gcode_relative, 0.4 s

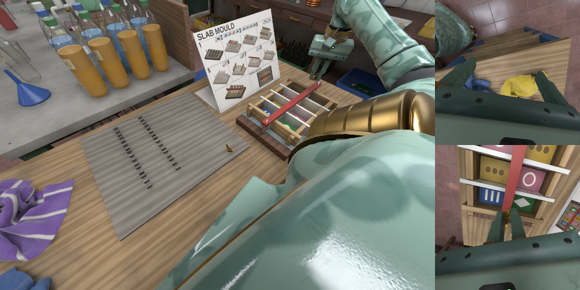R 240 -704 978, -1 0 -100, 95 31 -1, 13. L 204 578 1012, 1 0 -100, 58 82 1, 110. Base. Head -48 54. Camera 136 -54 1310, 39 -44 -81, -74 -67 0

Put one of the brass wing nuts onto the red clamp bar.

T1 G91 G1 X-14.0 Y-57.7 Z-16.8 A0.5 B0.2 C17.9 S0.0
